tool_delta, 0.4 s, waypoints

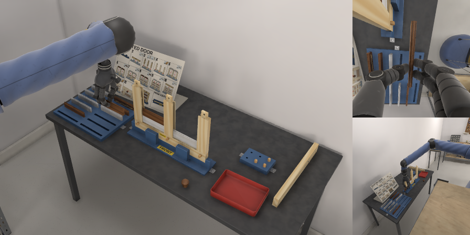R -322 1145 1496, -4 100 -4, -58 -6 -81, 5, tips 0 -15 176, 15 12 178, -15 13 178. Base. Camera 1331, 0 64 77, 100 0 0

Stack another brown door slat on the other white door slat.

R627529418500501499495t500513494i500488495m500489496 B500500500
